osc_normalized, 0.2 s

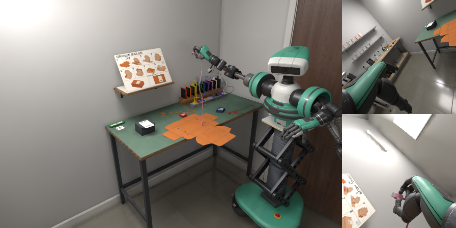R 421 -506 1426, 31 -95 -9, 37 3 93, 4, tips 18 34 106, 18 61 108, 6 45 63, -10 43 56, -22 42 51. L 370 342 1129, 24 -13 -96, -84 46 -27, 96, tips 15 12 123, 21 -106 124, 4 -106 125, -13 -107 122, -28 -104 102. Base. Camera 1346 1013 1763, -39 -82 -42, -89 45 -4

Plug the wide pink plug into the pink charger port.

[-0.218, -0.114, -0.218, 0.127, 0.124, -0.157, 1.00, 0.008, 0.009, -0.006, 0.007, -0.014, -0.007, 0.000, 0.000, 0.000, 0.000, 0.000, 0.000, 0.000, 0.000, 0.000, 0.000, 0.000, 0.000, 0.000, 0.000, 0.000, -1.00, 0.000, 0.000, 0.000, 0.000, 0.000, 0.000, 0.000, 0.000, 0.000, 0.000, 0.000, 0.000, 0.000, 0.000, 0.000, 0.000, 0.000, 0.000]
